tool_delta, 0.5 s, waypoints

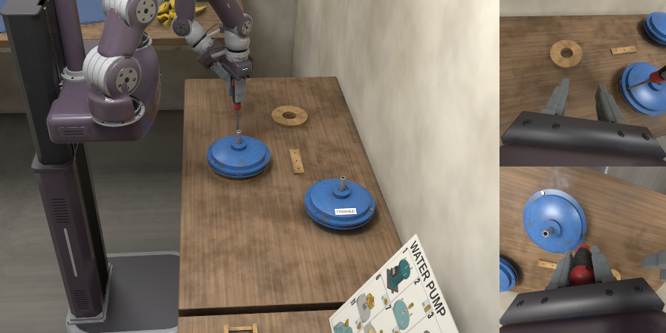R -21 883 1492, -1 100 0, -50 0 87, 33. L -34 911 1656, 70 69 -19, -26 0 -97, 48. Base. Camera 1080, 1 61 79, 100 -2 0

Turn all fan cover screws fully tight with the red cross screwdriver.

R498494502501500413491 L500500500 B500500500
